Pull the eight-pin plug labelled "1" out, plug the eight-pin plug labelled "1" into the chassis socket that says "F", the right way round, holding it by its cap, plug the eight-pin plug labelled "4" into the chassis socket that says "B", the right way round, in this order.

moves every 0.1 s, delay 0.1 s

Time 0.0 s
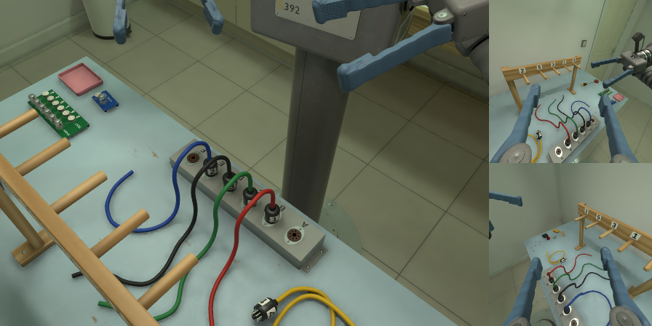C550 R475587380521548415405491472124e403602474 L525575356406532492492502600124e627624338

hold
L500503500500500499500
L499508501501501497484
L498519502502501493500
L497532503503502489460
L496545505504503485460
L495556506504504481460e505499502
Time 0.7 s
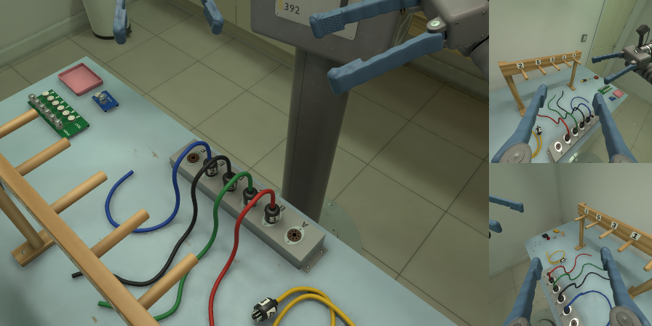C550 R475587380521548415405491472124e403602474 L524582356408540494494501600075e629623339

L494564506504505479470e503499501
L494568506503505478500
L494569507502505479500
L495569507501504480500
L495568507500504482500e494507500
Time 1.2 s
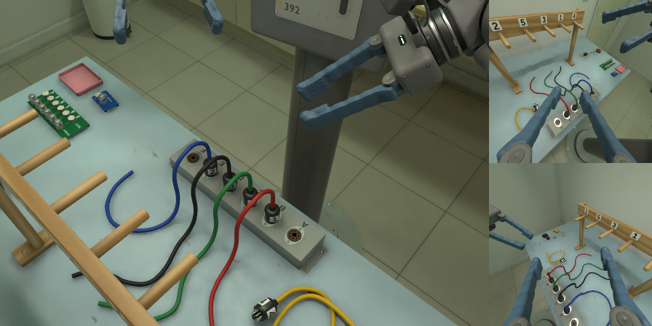C550 R475587380521548415405491472124e403602474 L521609359424565502500497600041e630624339

L495568506499503484500
L494568506499502486500
L494568506498501488500
L493568507498499491500
L493567506498498493500
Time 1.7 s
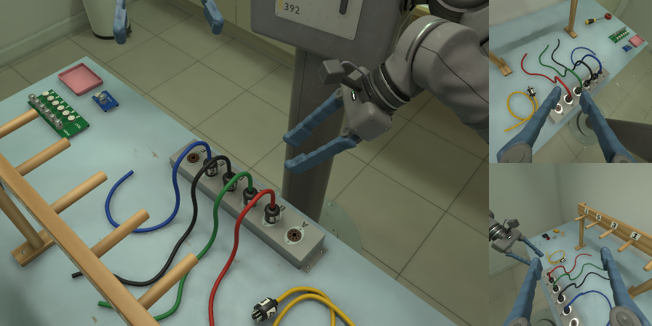C550 R475587380521548415405491472124e403602474 L519638361439579504503498600041e628630341

L493563506498497494500
L494557505499496495500e498526513
L495545504499496497500
L497533503499497498500
L498519502499498499500
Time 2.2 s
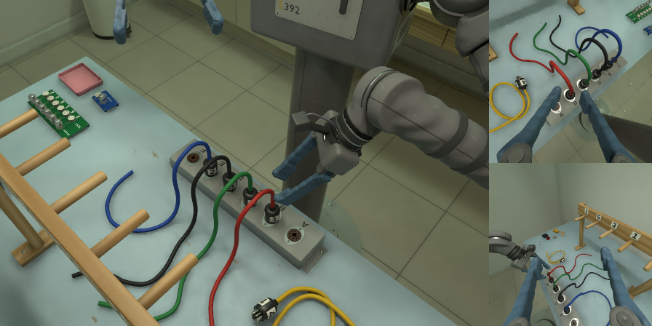C550 R475587380521548415405491471124e403602474 L516662364445584500499499600041e627639346

hold
L500503500
hold
hold
hold
hold
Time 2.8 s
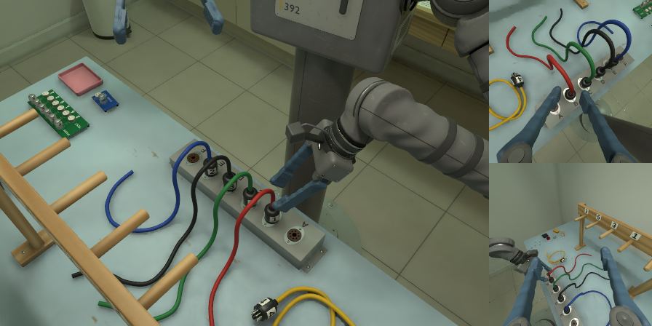C550 R475587380521548415405491471124e403602474 L516666364446584499497500600041e627640347

L498505500
L496511501500501500500
L493520502500502499500
L491527503
L490530503500502499500
L491529502500502499500
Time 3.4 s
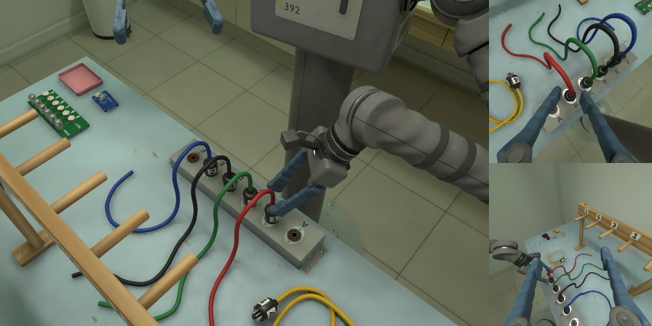C550 R475587380521548415405491472124e403602474 L513673365446584500499500600041e626644348

L493523501
L495517500
L497509500
L498505500
hold
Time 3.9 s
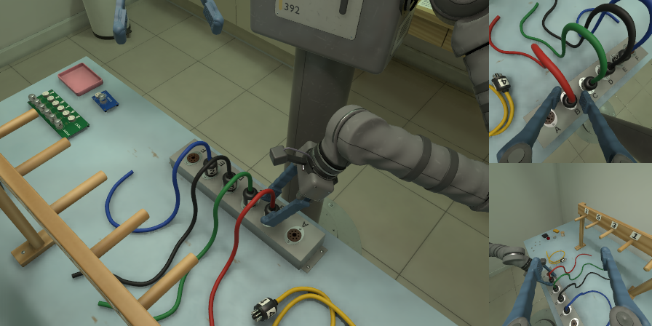C550 R475587380521548415405491471124e403602474 L511681365447585501501500600041e625647350

hold
hold
L501500500500500500460
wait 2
L500500500
hold
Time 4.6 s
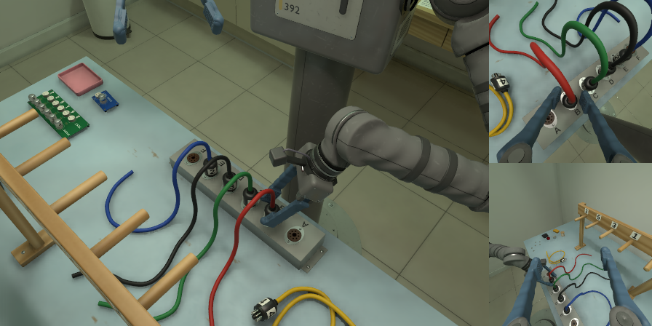C550 R475587380521548415405491471124e403602474 L511681365447585501501500600031e625647350

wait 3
L500499500
L500497500
L500493500
L500489500
L500485500
L500480500
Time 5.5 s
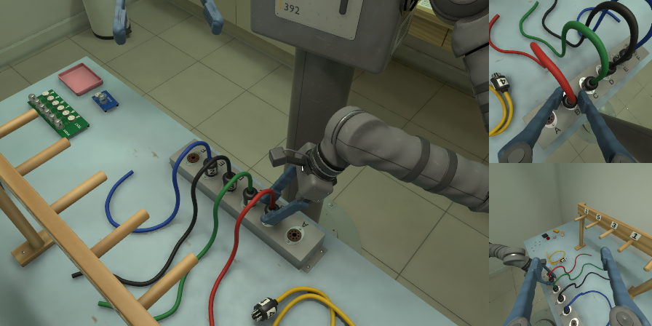C550 R475587379521548415405491471124e403602474 L511681365448585501501499600030e624647350

L500475500
L500473500
L501483500
L501488500
hold
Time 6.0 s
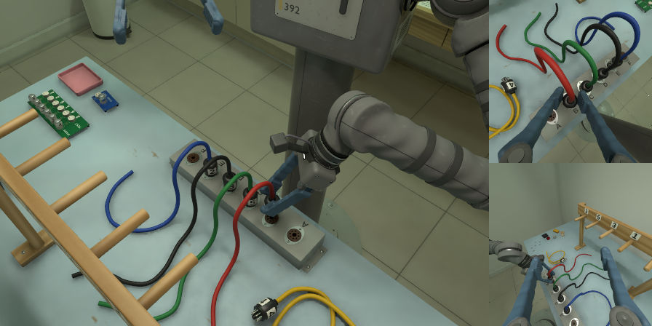C550 R475587380521548415405491471124e403602474 L511672365447585501501500600030e622643347

hold
hold
L500500500
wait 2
L501495501
L501488502
L502476504
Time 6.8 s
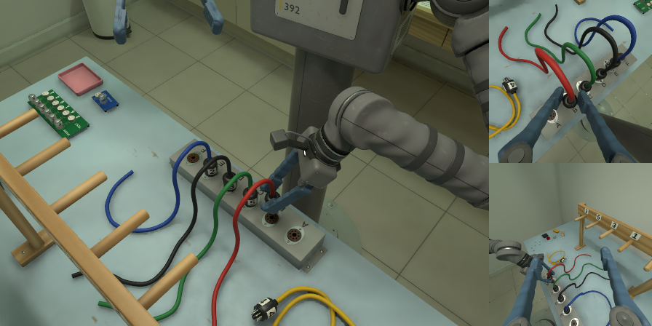C550 R475587380521548415405491471124e403602474 L511670365447585501501500600030e622642346

L501465506
L497455512
L491452518e463482480
L481457526e447485481
L471467533e438482481
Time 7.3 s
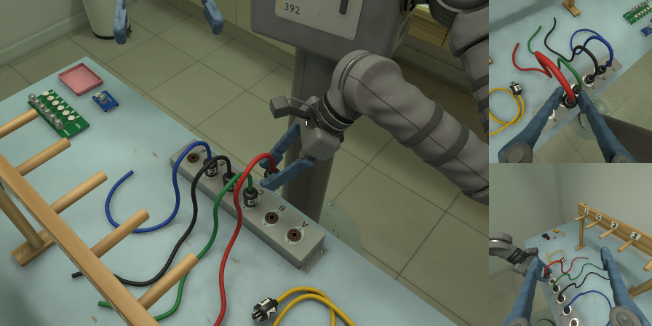C550 R475587380521548415405491472124e403602474 L509653371447585500500500600030e611636339

L461479539500501501500e433475482
L456488542500500502500e433467484
L453494544e433464489
L451497544500500503500e433462494
L451500545e433461500
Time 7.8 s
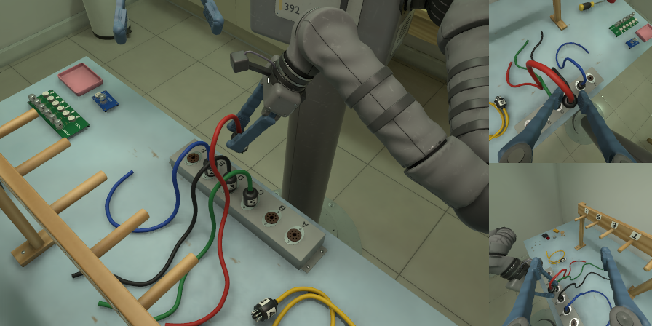C550 R475587380521548415405491472124e403602474 L491647388446584500500500600030e581622333

L451502544e435466506
L453509541501501502500e441470511
L456516537e449476513
L464526529e462490514
L472534521e474500512
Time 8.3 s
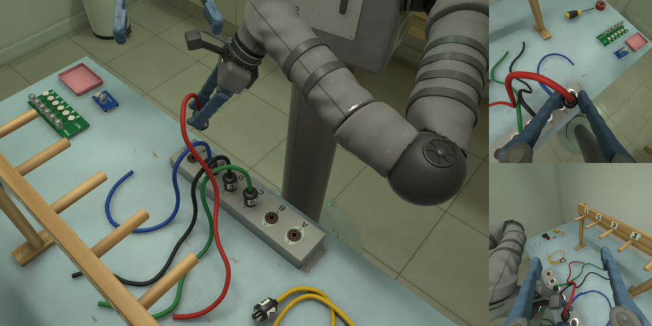C550 R475587380521548415405491472124e403602474 L473651403445583500501500600030e560611336

L481539511e487508508
L487540504e496514505
L492538499500500501500e503519503
L495533498
L498525498
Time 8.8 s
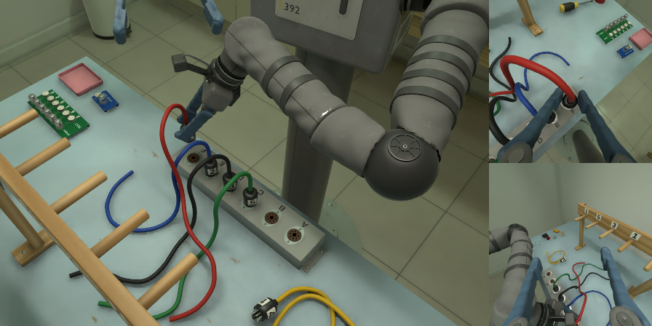C550 R475587380521548415405491472124e403602474 L466668407444583501501500600030e554615340

L499516498
hold
L499503499
hold
hold
L500500500
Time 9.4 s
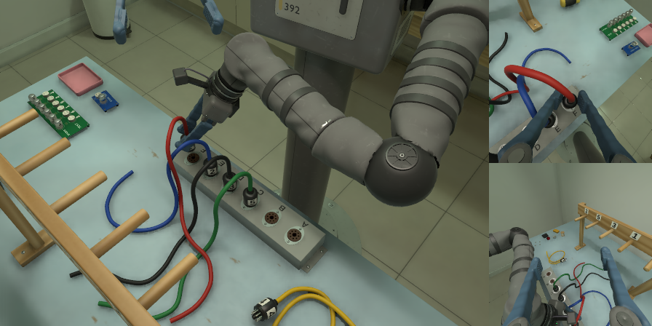C550 R475587380521548415405491471124e403602474 L466672406443582500501500600030e555618341

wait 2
L502503500
L503506500
L504509500
L504511500501500500500
L503511501
L502510500
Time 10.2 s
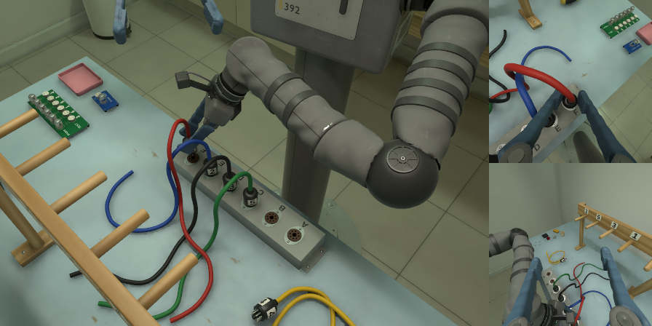C550 R475587380521548415405491471124e403602474 L467675406444583501501500600030e556621341

L501509500
L500509500e501501500
L500509500e500498499
L500509500e499495499
L501508500e500496499
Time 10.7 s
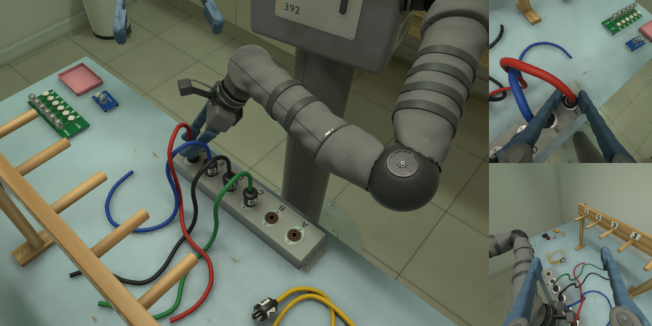C550 R475587380521548415405491472124e403602474 L467678406444583501501500600030e556621341

L501508500e500497499
hold
hold
hold
hold
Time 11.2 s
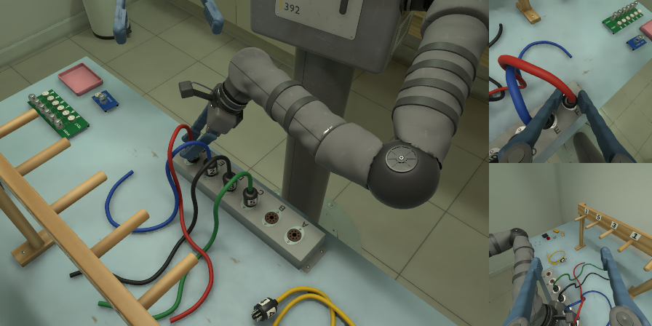C550 R475587380521548415405491471124e403602474 L467679406443582501501500600030e556620340

L501508500
L501510500e500500500
L501514500e499498500
L502517500e498496499
L502519500e498497500
L502520500e499500500
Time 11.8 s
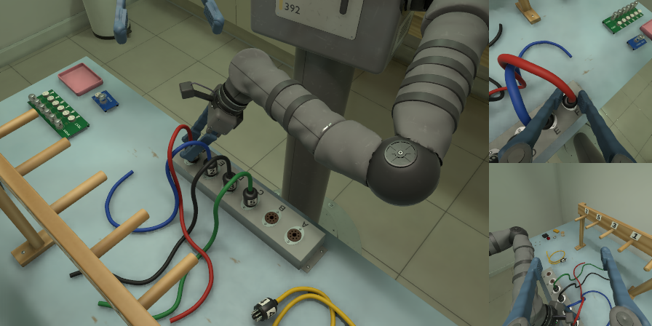C550 R475587380521548415405491471124e403602474 L467680406442582500501500600030e555616340

L502520500e500503501
hold
hold
hold
L502512500
L501506500
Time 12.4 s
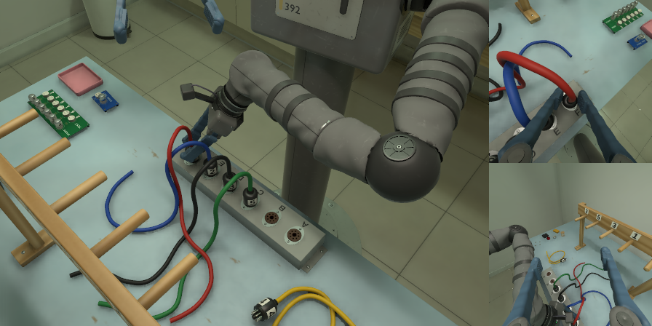C550 R475587380521548415405490471124e403602474 L467681406442581501501500600030e554615340

L501501500
L501496500
L500495500
hold
hold
hold
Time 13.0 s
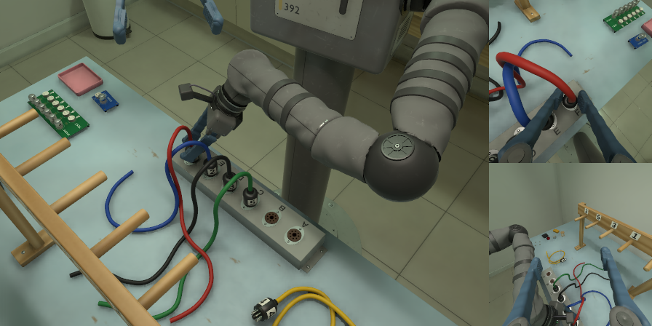C550 R475587380521548415405491471124e403602474 L467681406443582501501500600030e554614340

L500497500
L500499500501500500510
L500500500501500500508
hold
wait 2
L502499499
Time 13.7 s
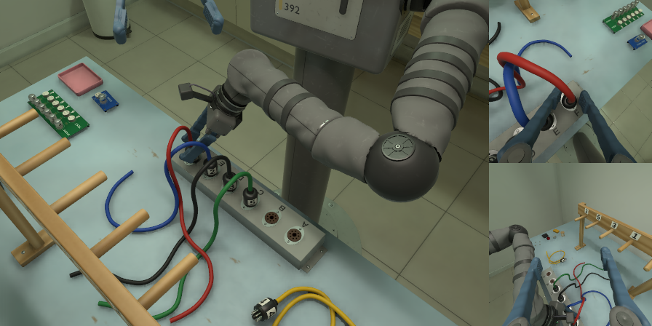C550 R475587380521548415405491471124e403602474 L467681407443582501501499600038e554614340

L504496500
L509488501
L516481503
L524471506
L530466511
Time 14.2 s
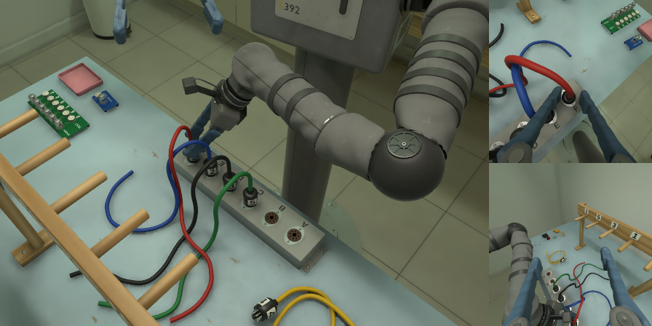C550 R475587380521548415405491471124e403602474 L471675407443582501501499600038e555611338

L531464515e500470495
L529466516e496471498
L523473514e495476500
L517482511e496485501
L509490506e497492501
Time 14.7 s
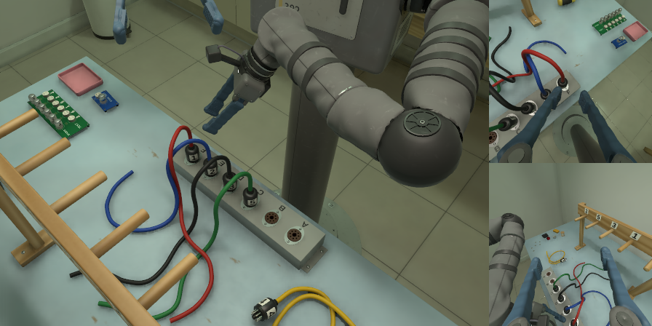C550 R475587380521548415405491471124e403602474 L482662413443582501501499600038e555601337

Le498496501
hold
hold
L501498498500502501500
L502496496501504502500
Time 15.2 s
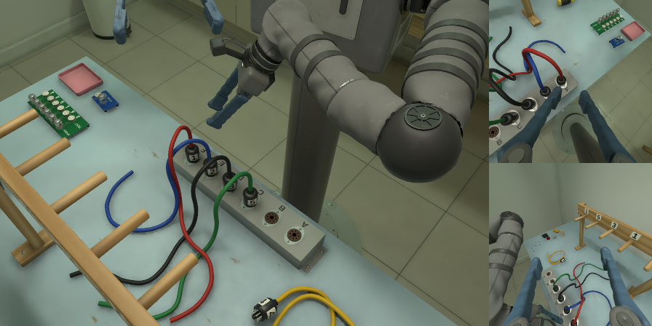C550 R475587380521548415405491471124e403602474 L483661414443582501501499600038e555600337

L504491490503507505500
L506488484505510507500
L508484477506513509500
L509481472507516511503
L512480467507517514500
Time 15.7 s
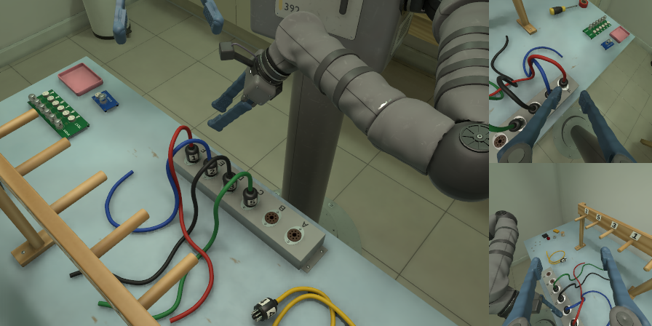C550 R475587380521548415405491471124e403602474 L486656407437576515516494598038e577603330

L515480461507516516504
L518483456506513518500
L521486451505510519500
L523490449505506520500e589497518
L524494447504502521500e580496522
